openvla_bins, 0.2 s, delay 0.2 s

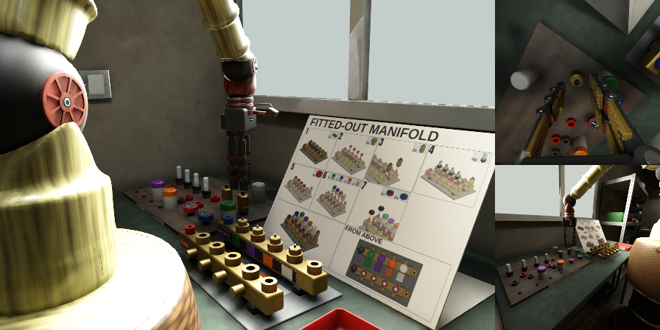R -13 35 1012, 2 98 22, -34 21 -92, 41. Base. Camera 1215, -3 -97 -22

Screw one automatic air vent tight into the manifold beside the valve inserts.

128 130 129 128 128 128 79 128 128 128
